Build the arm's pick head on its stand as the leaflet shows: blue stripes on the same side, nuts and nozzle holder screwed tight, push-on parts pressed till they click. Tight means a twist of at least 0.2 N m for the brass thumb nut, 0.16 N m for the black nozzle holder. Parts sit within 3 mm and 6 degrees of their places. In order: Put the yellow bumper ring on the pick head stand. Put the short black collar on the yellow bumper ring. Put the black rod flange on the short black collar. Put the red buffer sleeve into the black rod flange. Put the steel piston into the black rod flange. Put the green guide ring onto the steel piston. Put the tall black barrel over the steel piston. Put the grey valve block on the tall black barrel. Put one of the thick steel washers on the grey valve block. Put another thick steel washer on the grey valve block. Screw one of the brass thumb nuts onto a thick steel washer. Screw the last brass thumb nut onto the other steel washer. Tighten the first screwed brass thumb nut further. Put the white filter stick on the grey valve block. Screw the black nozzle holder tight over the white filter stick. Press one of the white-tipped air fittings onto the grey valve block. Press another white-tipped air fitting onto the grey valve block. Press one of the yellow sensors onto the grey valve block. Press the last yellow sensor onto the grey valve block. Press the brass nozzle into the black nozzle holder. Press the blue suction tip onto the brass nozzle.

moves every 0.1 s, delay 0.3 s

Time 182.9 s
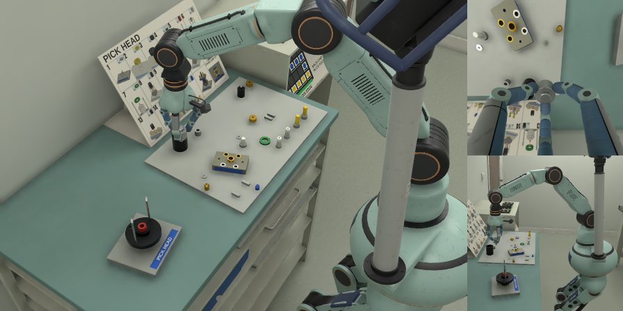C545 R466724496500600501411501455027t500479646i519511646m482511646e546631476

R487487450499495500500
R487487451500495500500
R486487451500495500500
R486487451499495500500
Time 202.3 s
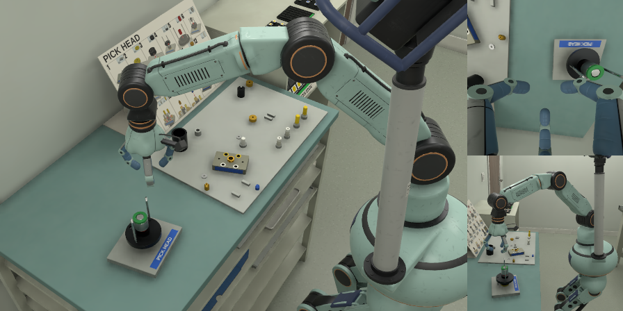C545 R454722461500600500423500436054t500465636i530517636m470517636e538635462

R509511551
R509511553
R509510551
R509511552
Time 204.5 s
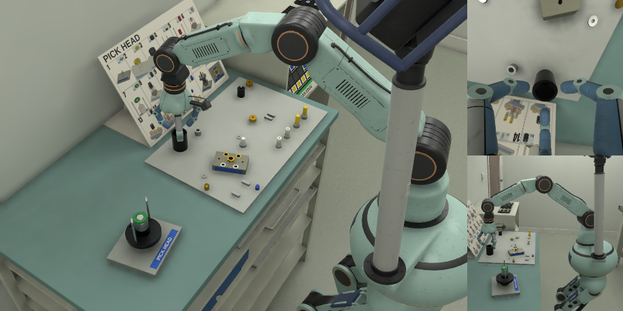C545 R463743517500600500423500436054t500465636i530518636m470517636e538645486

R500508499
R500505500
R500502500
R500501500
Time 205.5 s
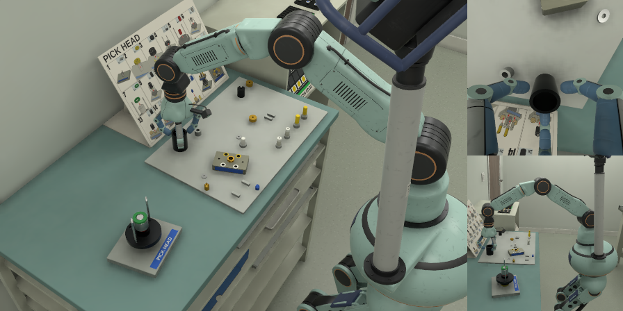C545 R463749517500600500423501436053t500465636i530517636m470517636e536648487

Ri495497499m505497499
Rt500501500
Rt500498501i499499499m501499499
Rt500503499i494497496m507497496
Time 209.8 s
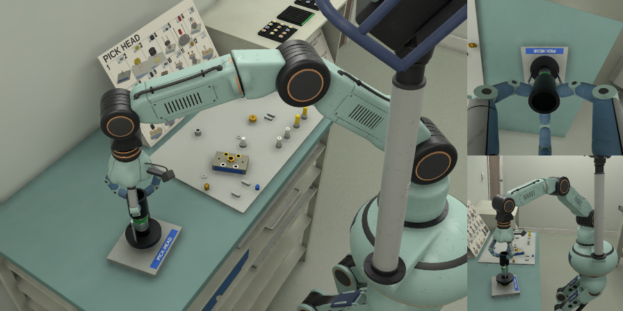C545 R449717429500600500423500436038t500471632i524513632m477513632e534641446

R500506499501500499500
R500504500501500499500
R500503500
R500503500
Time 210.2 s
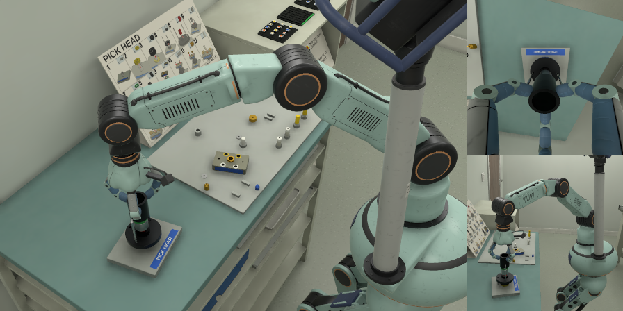C545 R449720429502600502423503436038t500471632i524513632m478513632e532643445

R500502500
R500502500i485492492m515493492
hold
R500501500
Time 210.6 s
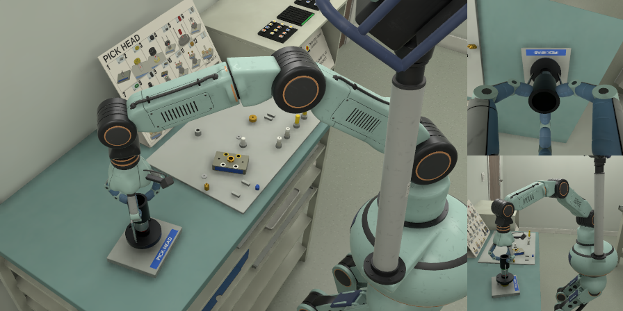C545 R449721429503600503423504436038t500471632i524513632m478513632e532644445

R500502500
R500502500
R500502500
R500502500
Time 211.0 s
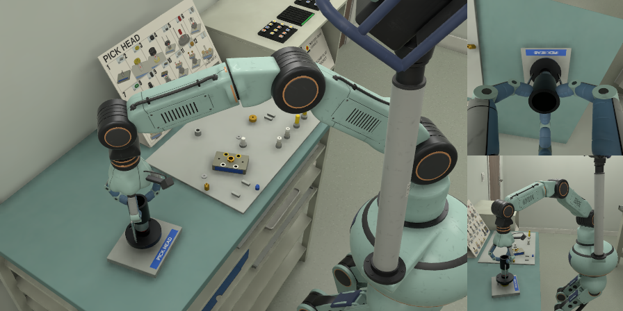C545 R449722429503600503423504436038t500471632i523513632m477513632e532644445

hold
hold
hold
R500499500
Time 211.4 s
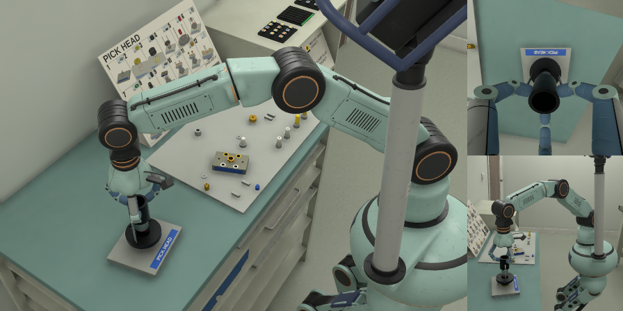C545 R449722429502600502423503436038t500471632i523513632m477513632e532644445

R500496500
hold
hold
hold
hold
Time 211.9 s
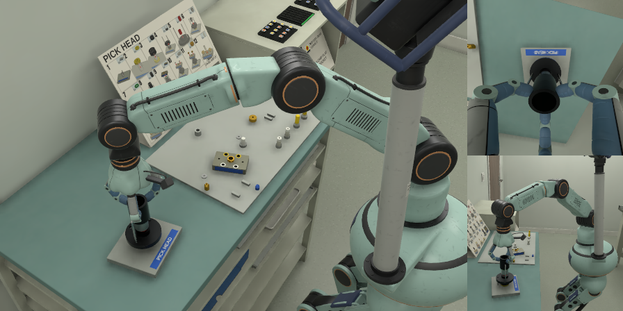C545 R449721429503600503423504436038t500471632i523513632m477513632e532644445

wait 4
R500500501499500501500
R500501501t500510495m515492491
hold
R500501500
R500502500
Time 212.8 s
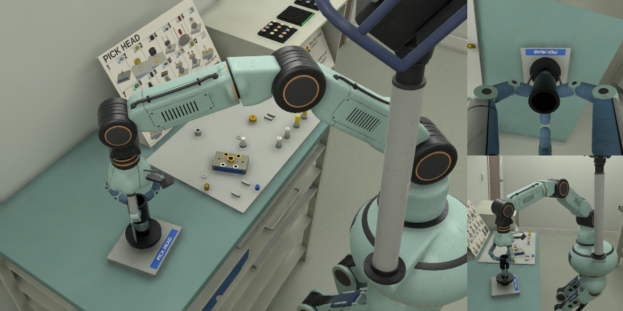C545 R449721429502600502423503436038t500471632i523513632m477513632e532644445

R500502500
R500502500
hold
hold
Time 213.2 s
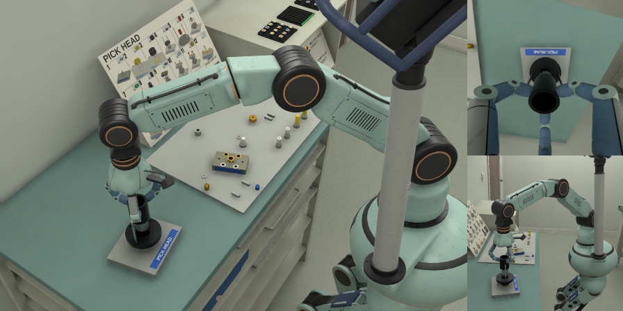C545 R449722429502600502423502436038t500471632i523513632m477513632e532643446

hold
R501505500
R501510500
R501515500
R501516500
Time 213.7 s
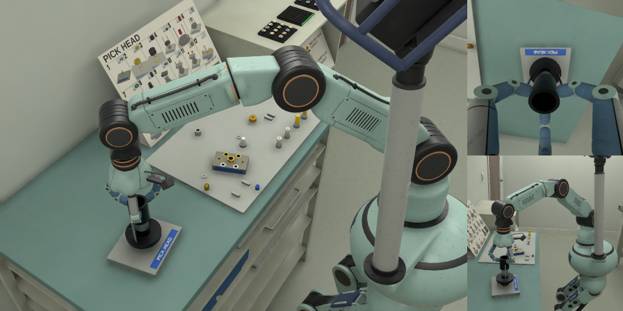C545 R449723429502600502423502436038t500471632i523513632m477513632e532644446

R500514500
R500509500
R500505500
R500503500
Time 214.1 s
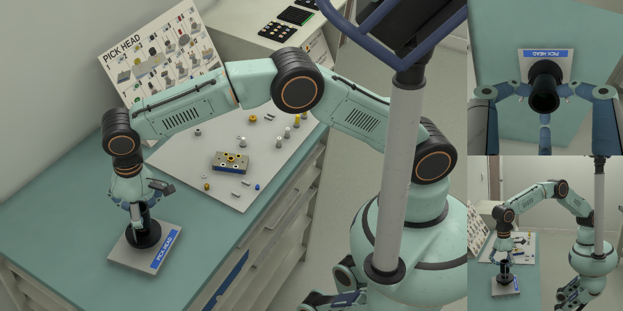C545 R449729429502600502423502436038t500471632i523513632m477513632e531645446

R500502500
hold
R501501500
R501502500
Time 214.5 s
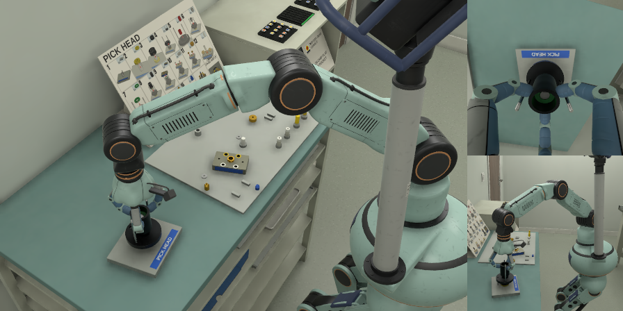C545 R449732429502600502423502436038t500471632i523513632m477513632e530646445

R500502500
R500502500
R500502500
hold
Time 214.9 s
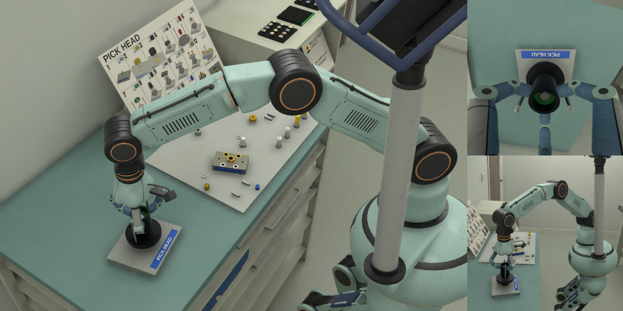C545 R449732429502600502423502436038t500471632i523513632m477513632e530645446

R500501500
hold
hold
hold
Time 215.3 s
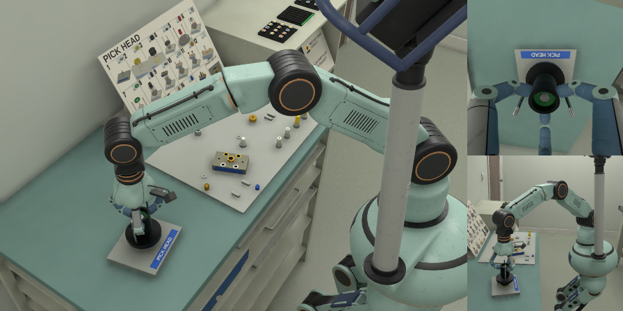C545 R449733429502600502423502436038t500471632i523513632m477513632e530646445

R500502500
R500505500
R500505500
R500504500
hold
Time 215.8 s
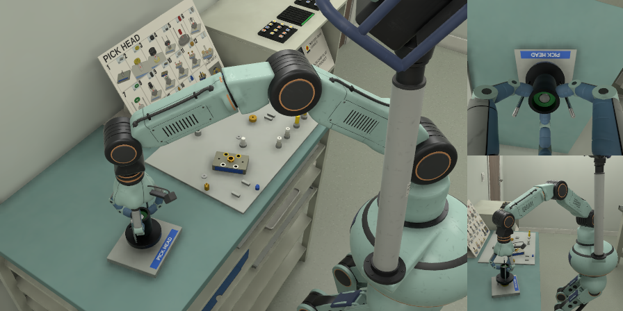C545 R449734429502600502423502436038t500471632i523513632m477513632e530646445

hold
hold
Rt500505497i492496496m508496496
Rt500501500i499500500m501500500
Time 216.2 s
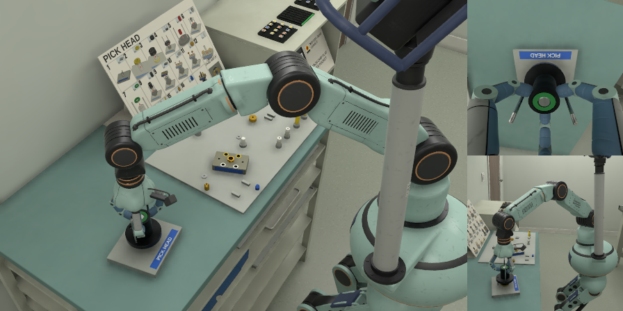C545 R449736429502600502423502436038t500471632i523513632m477513632e530647445

Rt500498500i502501500m498501500
Rt500496501i503502500m497502500
Rt500496502i503502501m497502500
hold
Rt500499500i502501501m498502501
Rt500501499m498501501
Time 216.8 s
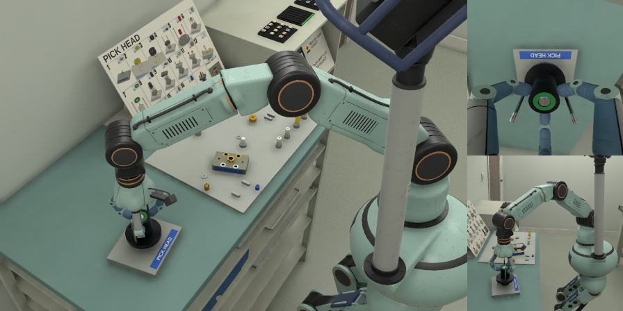C545 R449735429502600502423502436045t500468633i526515632m475514632e530647445

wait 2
R500493500t500496506i511506513m490506513
R501484501t500486513i513508513m487508513
R504472506i511507509m489506509
R509466511500501500500
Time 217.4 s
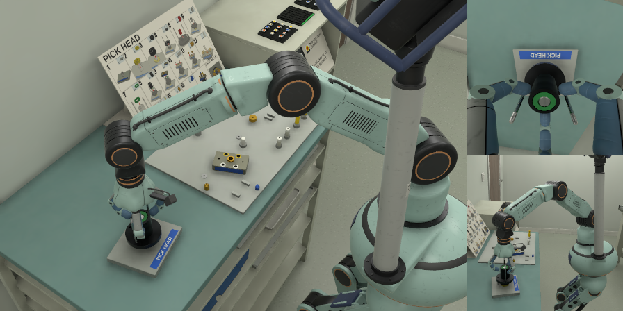C545 R449735429502600502423503436050t500467634i528516634m471516634e530646445

R516474519500506500500
R521490526500511500500
R526502533500514500500t500498500
R530510537500515500500
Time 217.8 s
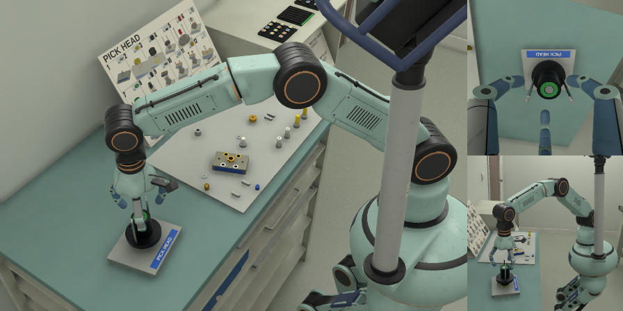C545 R452723432501600502422502437079t500454647i541524646m459524646e535638449

R533514540500516500500
R533515540500515500500
R532515539500514500500
R533516540500515500500
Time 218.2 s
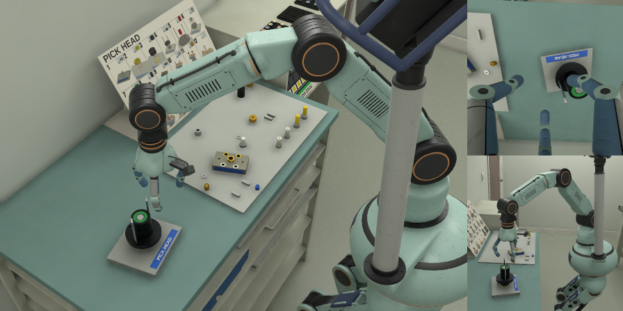C545 R464725447501600501411501455080t500452647i542524646m458524646e545628457

R533516540500515500500
R533515540501514500500
R532515540501515500500
R532515539500515500500
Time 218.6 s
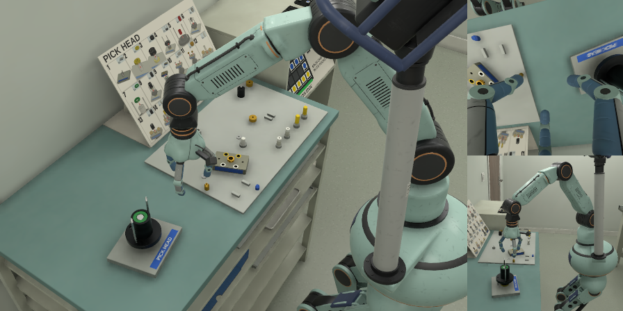C545 R476731463500600500404500474080t500452647i542524646m458524646e551623463

R532515539500514500500
R531514538500514500500
R528513534500513500500
R522511527500510500500
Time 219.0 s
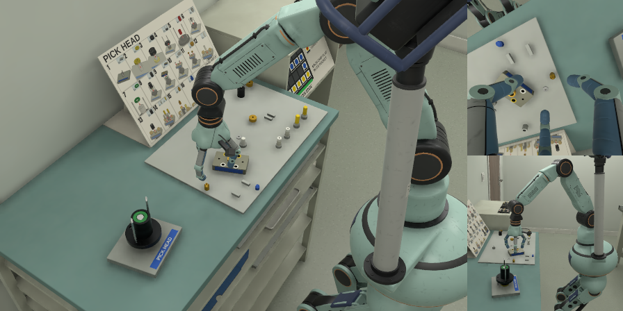C545 R492739483500600500400500498080t500452647i542524646m458524646e559620472

R514509518501506500500
R507507509501503500500
R502505503
R501505501
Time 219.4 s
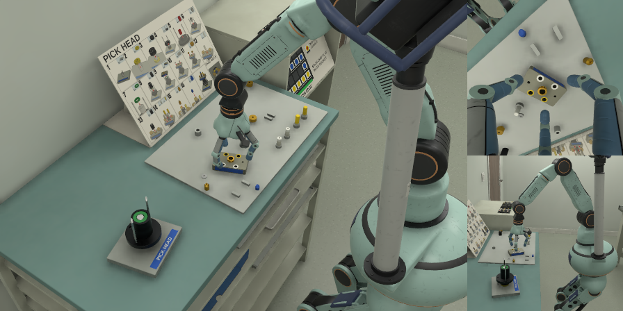C545 R503744497499600499401499516080t500452647i542524646m458524646e562619477

hold
hold
hold
hold
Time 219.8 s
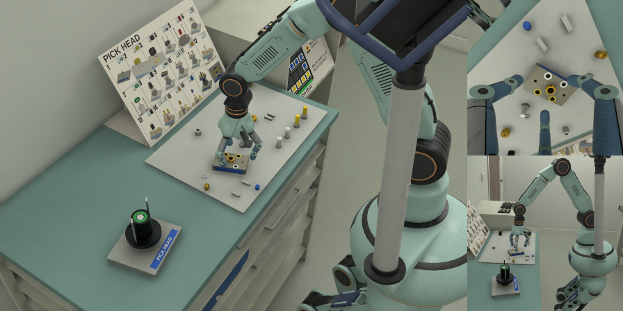C545 R504746498499600500401499517080t500452647i542524646m458524646e561620477

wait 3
R500505500
R500510500500500499500
R500513500
R500514500
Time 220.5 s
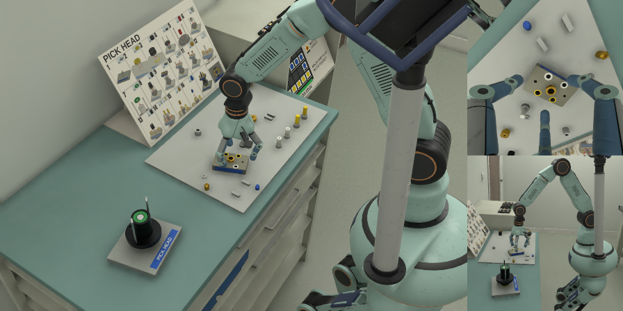C545 R504747498499600500401499517080t500452647i542524646m458524646e561620478

R500513500
R500509500
R500505500
R500503500
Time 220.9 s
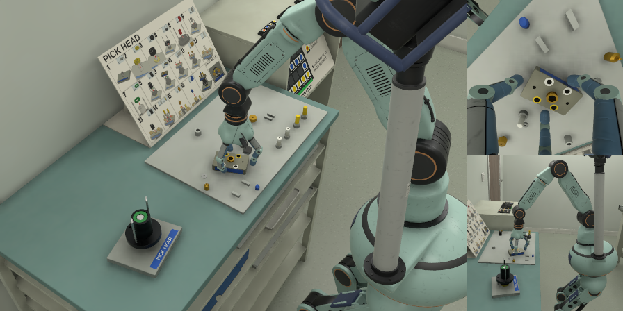C545 R504753498500600500401500517080t500452647i542524646m458524646e557623479

hold
hold
hold
Rt500505499i496497499m504498499
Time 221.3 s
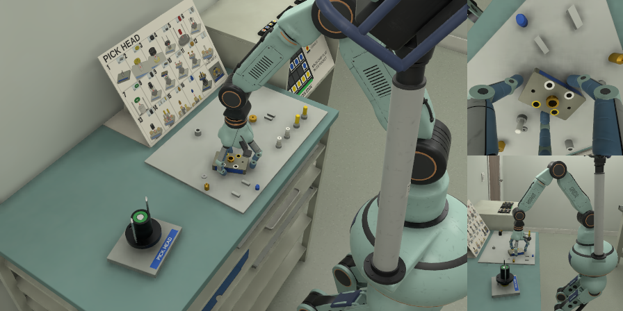C545 R504755498500600500401500517080t500452647i542524646m458524646e556624479

hold
Rt500505498i496497499m504498499
Rt500506494i494497494m506497494
hold
Rt500501500i499500499
R500500500t500505501i493497501m507497501
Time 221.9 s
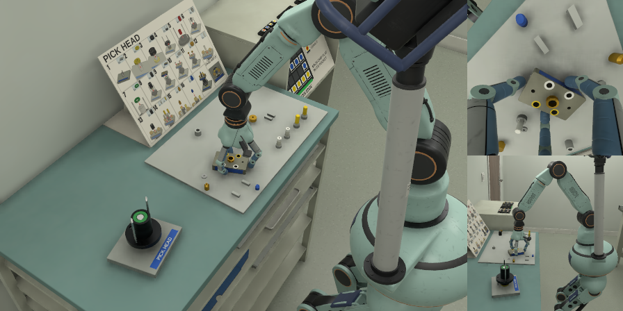C545 R504755498500600500401500517071t500457646i538522645m462522645e556624479

Rt500510500i486492499m513493500
Rt500515497i481489495m519490497
Rt500514496i481490494m518490495
R500497500
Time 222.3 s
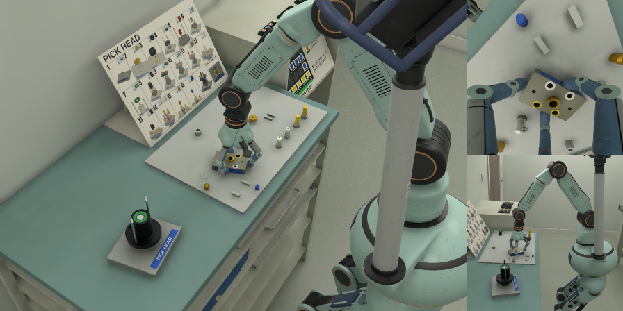C545 R504755498500600500401500517065t500460643i536520642m465520641e556624480

R499490499m518492495
R497478497
R495466494
R491462489500498500500
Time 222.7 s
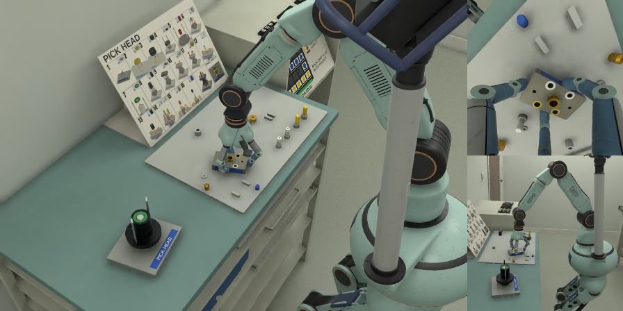C545 R504753498500600500401500517062t500462643i534519643m466519643e557623479

R487466484500494500500
R484474482500489500500
R484482482499485500500
R482486479499482500500
